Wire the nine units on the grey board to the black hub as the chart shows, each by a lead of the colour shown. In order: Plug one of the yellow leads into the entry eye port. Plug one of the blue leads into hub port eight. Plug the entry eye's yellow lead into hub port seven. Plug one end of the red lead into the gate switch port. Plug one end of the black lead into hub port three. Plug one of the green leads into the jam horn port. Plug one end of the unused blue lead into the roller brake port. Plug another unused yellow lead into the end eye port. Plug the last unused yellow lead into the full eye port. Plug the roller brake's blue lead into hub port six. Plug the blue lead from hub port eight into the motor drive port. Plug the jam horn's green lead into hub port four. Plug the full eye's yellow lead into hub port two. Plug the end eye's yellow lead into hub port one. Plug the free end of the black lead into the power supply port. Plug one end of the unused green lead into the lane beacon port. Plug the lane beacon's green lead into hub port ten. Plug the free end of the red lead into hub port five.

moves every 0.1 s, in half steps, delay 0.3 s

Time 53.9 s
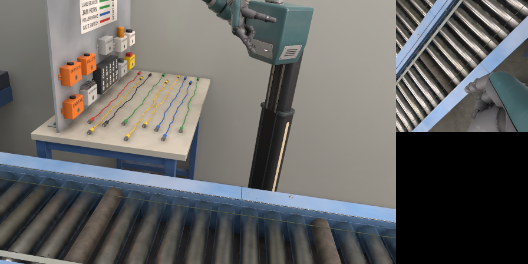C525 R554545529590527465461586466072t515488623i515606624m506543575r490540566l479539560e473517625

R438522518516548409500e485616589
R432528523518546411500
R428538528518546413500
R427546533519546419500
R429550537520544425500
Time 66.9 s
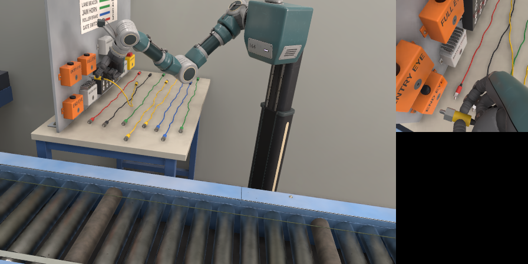C525 R413605568445576465506546589003t519534607i518558609m506545562r490544555l478542550e495597608

R488504503t501515491i504483488r500500499
R494502501
R500500500
hold
hold
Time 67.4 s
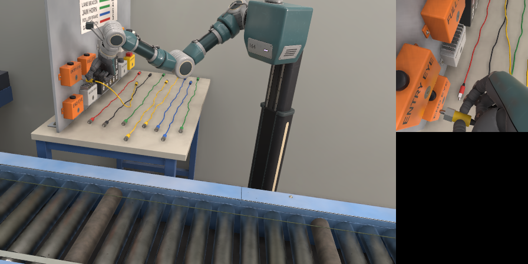C525 R407608569446577466512547588003t519534607i518558609m506545562r490544556l478542551e492593606

R494498511500498500500
R485498523500498497500
R480498530500498497500
R481498525500496497500
R491498516
hold
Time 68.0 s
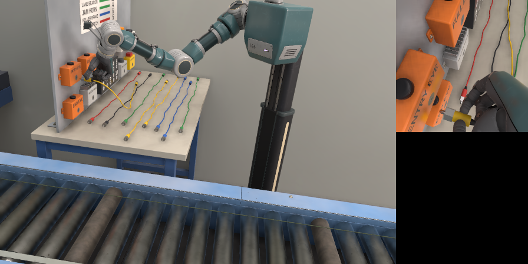C525 R404608573447577466511547588003t519534607i518558609m506545562r490544555l478542551e491593608

hold
hold
R507498490
R512498481
R515498474
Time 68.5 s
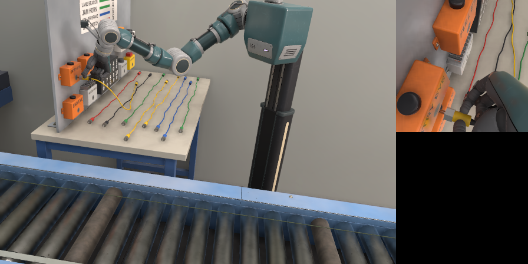C525 R403608575448578465510547588003t519534607i518558609m506545562r490544555l478542551e490592610

R514498475
R509498484
hold
hold
hold
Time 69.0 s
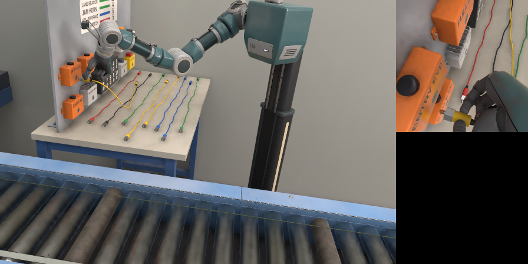C525 R405608570448578465511547588003t519534607i518558609m506545562r490544555l478542551e491592607

R502496501
R499496502
R494498501
R494498501
R493498500
R494498501
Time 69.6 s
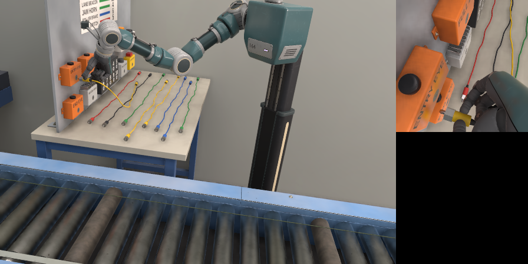C525 R404608570448578465511547588003t519534607i518558609m506545562r490544555l478542551e490591607

R497498500
hold
hold
hold
R503498500
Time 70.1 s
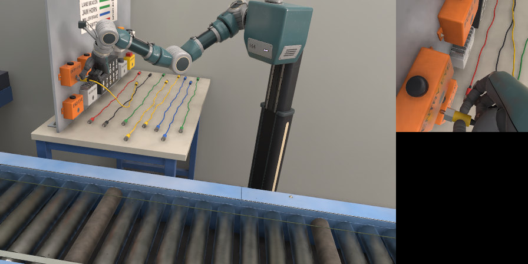C525 R402608570448578465511547588003t519534607i518558609m506545562r490544555l478542551e489589606

R500500500
R499500502
R499498502
R498496499
R500496497
R498496499500500500500
R499498502t501518489i505480485r500500501
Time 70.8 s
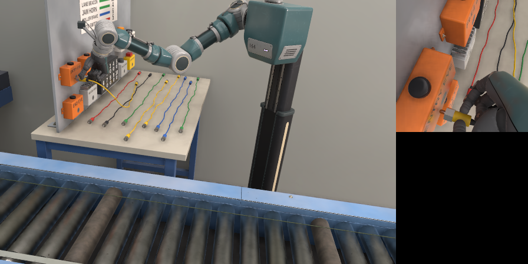C525 R401608570448578465511547588003t519534607i518558609m506545562r490544555l478542551e489589606

Rt501521487i505478483
Rt502524485i506476480
R500498500t503527482i507474477
Rt503529479i507472474
Rt504530477i508471472r500500499
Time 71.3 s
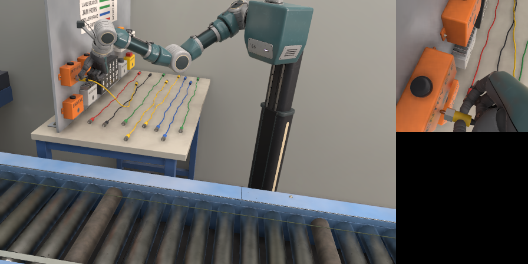C525 R401608570448578465511547588003t518534607i518558609m506545562r490544556l478542551e489588606

hold
hold
hold
R499500502
R498500503
hold
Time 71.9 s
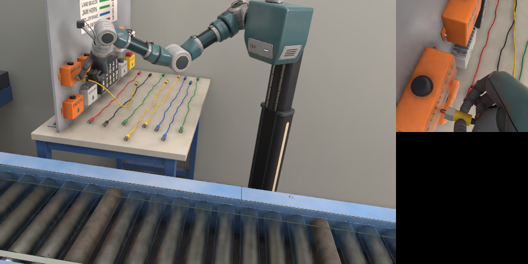C525 R401608570448578465511547588002t518535607i518559609m506545562r490543556l478542551e489588606

R498498503
R496498502
Rt504528479
R495500504
hold
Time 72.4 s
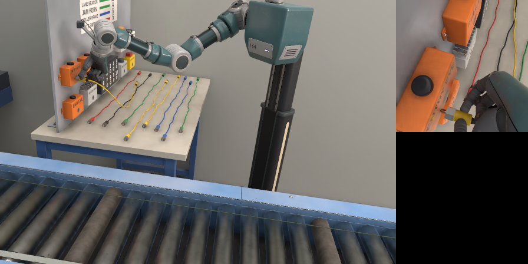C525 R401607570448578465510547588002t518536606i518559609m506545562r490543556l478542551e488588606

hold
R495498504
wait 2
R500498503t502515491i504481488
R503498502t500499500i500499500
Ri500501500
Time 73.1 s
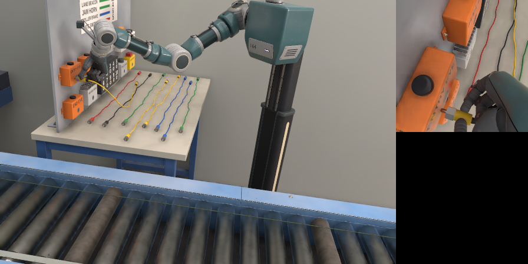C525 R401608570448578465511547588002t518536606i518560609m506545562r490543556l478542551e488587606

Rt500499500i500502500
R506496499t500498500i500502500
R511494498t500497500i499503500
R516490502t500496500i499504499m500499504r500498504l500498502
R520484507m500499506r500499503l500499503
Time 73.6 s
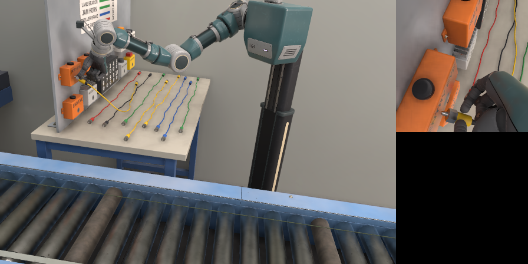C525 R400608570448578465511547588004t518534607i518561609m506545562r490543556l478542551e488588606

R523474513i500501499m500500506r500498507l501498506
R525468514m500500506r500499504l500499504
R518478509m500500505r500500504
Rm500499505r500500502l500500502
Rr500500502
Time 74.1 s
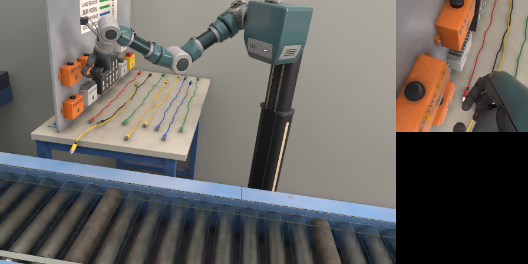C525 R405603572448578465511547588010t518530607i517565608m506545569r490541562l479540556e490590607

Rr500500502
Rr500500502l501500501
Rr500499501
Rr500499501
Rl500499501
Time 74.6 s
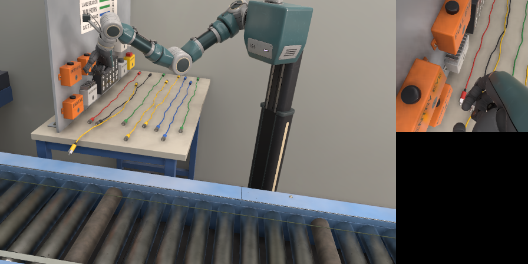C525 R405602572448578465511547588009t518530607i517565608m506543574r490541565l478540558e490591607

hold
hold
hold
hold
hold
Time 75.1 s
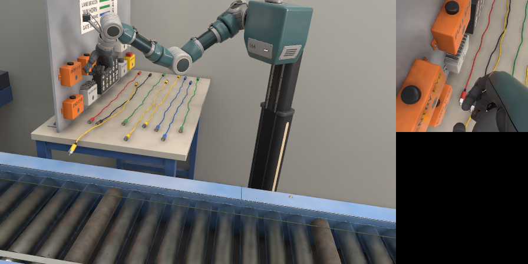C525 R405602572448578465511547588009t518530607i517565608m506543574r490540566l479539560e490591607

hold
hold
hold
R514484505500498500500i500499500e496500509
R526472509500492503500
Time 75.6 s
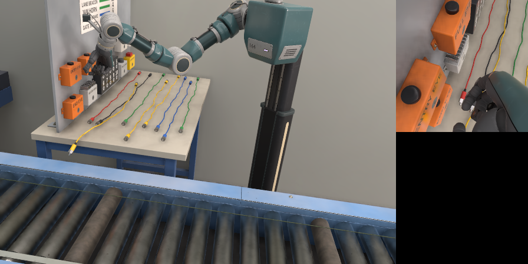C525 R405602572448578465511547588009t518530607i517565608m506543574r490540566l479539560e490591607

R534466511502480507500
R538472509507470510500
R542476504507464513500
R544482498507462513500
R543488493507464513500
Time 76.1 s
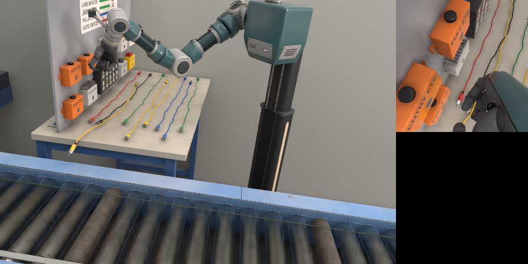C525 R411596574450577460498545589009t518530607i518564608m506543574r490540566l479539560e491595612

R544496488509464512500
R539508485509464512500e515530539
R533522483507464513500e516530542
R520534480509464514500
R511544478510462513500
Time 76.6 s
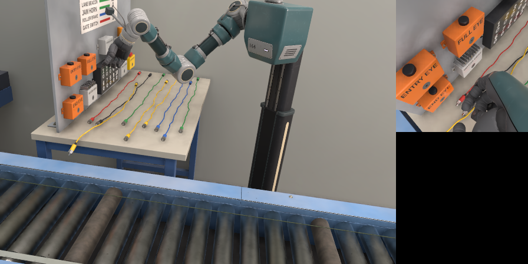C525 R422594572456575450464536586009t518530607i518564608m506543574r490540566l479539560e495604621

R504550478510464513500
R499554479509464512500
R493558482510464513500
R488562483510464513500
R484568485512464511500e502504547
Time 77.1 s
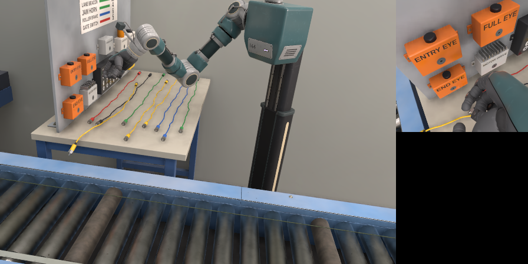C525 R424606566464575444434523572009t518530607i518564608m506543574r490540566l479539560e500611632

R478574486512464511500
R471580488513464510500
R467588490514464508500
R460594490517464508500
R455594493515468507500
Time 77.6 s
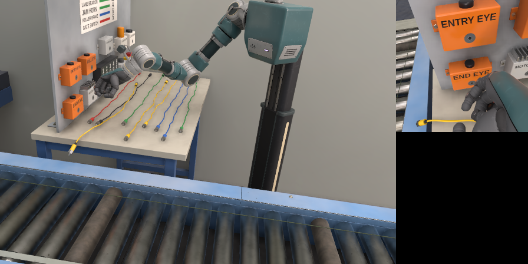C525 R419625562476578442413508548009t518530607i518564608m506543574r490540566l479539560e501612642

R460576497509478504500e479484494
R470556500e484488491
R484528501502498501500e491492488
hold
hold
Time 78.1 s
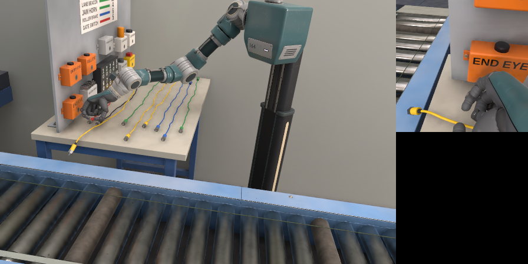C525 R409646561485583446404500527009t518530607i518564608m506543574r490540566l479539560e497609643

hold
R489526472
R477550447
R482548454
R495528481
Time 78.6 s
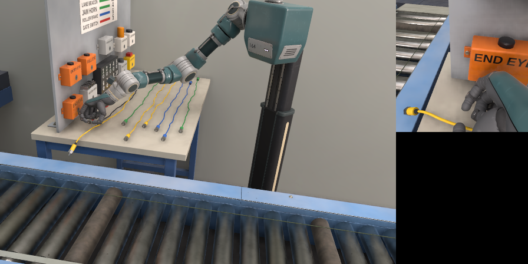C525 R407649560485583446404500527009t518530607i518564608m506543574r490540566l479539560e497609640

R502516501
R505510504
R504506501
hold
hold
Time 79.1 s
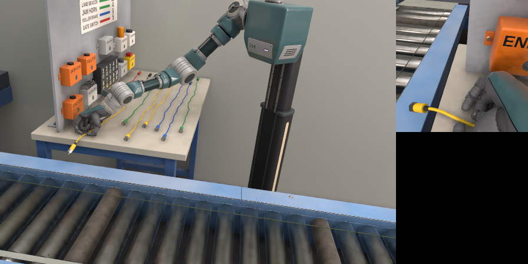C525 R405657554485583446404500527009t518530607i518564608m506543574r490540566l479539560e496607631

R503502500t500505500i501495500
R503500500
Ri501495500
Ri500495500
Ri500495500
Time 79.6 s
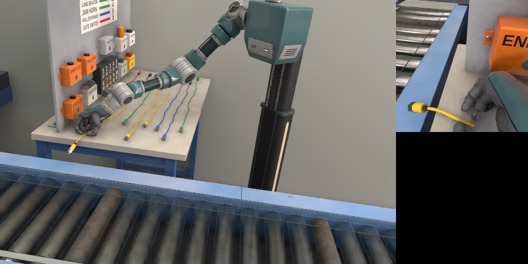C525 R405657554485583447404500527004t518533607i518560608m506543574r490540566l479539560e496607631

Rt500502500i501495500
Rt500503500i501495500
Rt500503500i501495499
Rt500504500i501495499
Rt500505499i501495498
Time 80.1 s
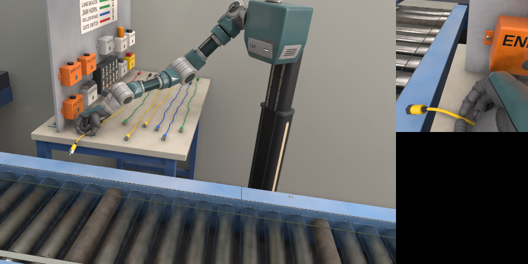C525 R405657554485583447404500527000t518536607i519554608m506543574r490540566l479539560e496607631

Rt500500499i500498499
Rt500503498i500496497m500500499r500500499l500501499
Rt500506497i500494496m500500497r500500497l501500497
hold
R503500500m500500497r500500497l501501497
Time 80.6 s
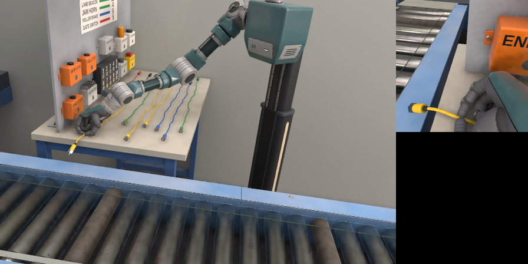C525 R405657554485583446404500527000t518536607i520552609m506544574r490540566l479539559e496607631

Rm500500497r500500497l501501497
Rm500500497r500500497
Rm500500497r500500497l500500498
Rm500500497r500500497l500500498
Rm500500497l500500498
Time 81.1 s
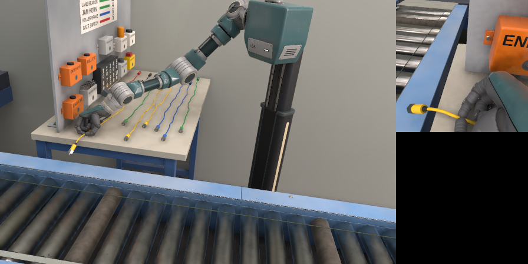C525 R405657554485583446404500527000t518537607i519551608m507544569r490540561l479540555e496607631

Rm500500497r500501497l500501498
R503494500m500500497
R503488500m500501498
R503480500r499501499l500501499
R503478500t500504498i501496498r499502500l500501500
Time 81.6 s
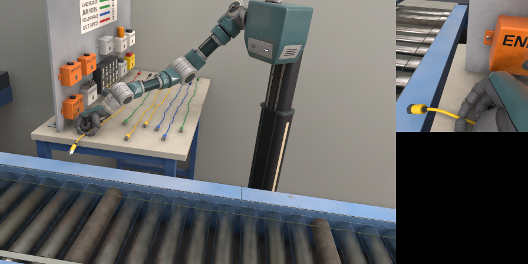C525 R405657554485583447404500527000t518537607i519551608m507544564r490541557l479541552e496607631

R503478500t500503498i501497498m500500502r500501501l500500501
R501480498m500499503r500500502l500499502
R501478498m500499503r500499503l501499502
R502480501m500500503l501499502
R503484500
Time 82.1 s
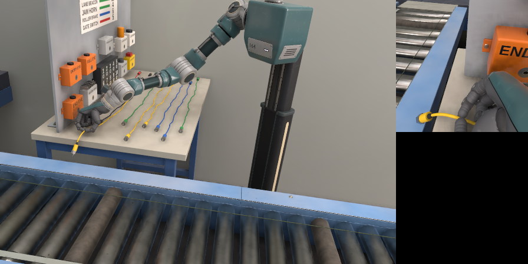C525 R405653554485583446404500527000t518537607i520551608m507544565r490542558l478541552e496607632

R503492500
R503496500
hold
hold
hold
